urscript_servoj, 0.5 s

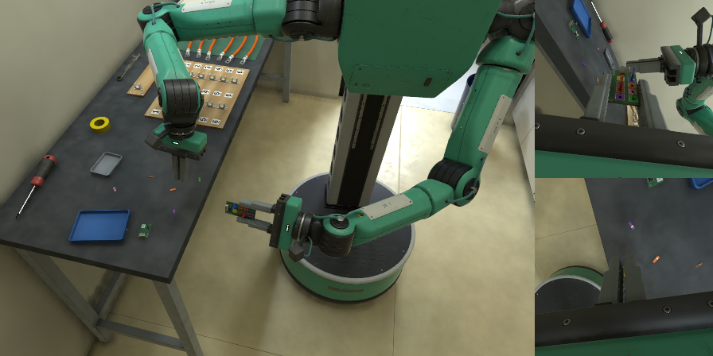R joints -39 73 38 127 -112 87 36, 404 -515 961, 22 -10 -97, -18 -98 6, 4. L joints 38 -11 -54 68 -74 48 -17, 494 -348 962, -21 -98 -1, -49 10 87, 29. Torso joints 660. Camera 1005 -245 1679, -65 -7 -76, -10 99 0
servoj([-0.6839, 1.2828, 0.6671, 2.2193, -1.9562, 1.5202, 0.6306]) # right
rq_move(246) # right
servoj([0.6696, -0.1977, -0.9479, 1.1880, -1.2977, 0.8302, -0.2931]) # left
rq_move(188) # left
set_torso([0.660])

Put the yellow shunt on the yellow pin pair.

servoj([-0.6607, 1.7019, 0.5887, 2.2557, -2.0286, 1.2235, 1.0736]) # right
rq_move(241) # right
servoj([0.6701, -0.1970, -0.9482, 1.1897, -1.2982, 0.8297, -0.2912]) # left
rq_move(255) # left
